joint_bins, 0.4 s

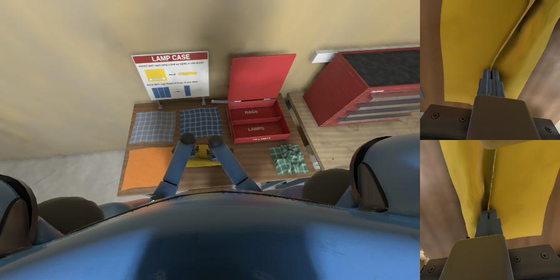R joints -26 -2 97 0 -95 -64, 390 -63 21, 0 0 -100, 100 0 0, 2. L joints -23 2 93 0 -95 -67, 418 70 22, 0 0 -100, -100 0 0, 2. Torso joints 773. Base. Head -6 63. Camera 93 -6 859, 45 -5 -89, -10 -99 0

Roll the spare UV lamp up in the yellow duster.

127 126 130 128 128 129 0 126 123 133 128 127 130 0 128 128 128 128 128 128
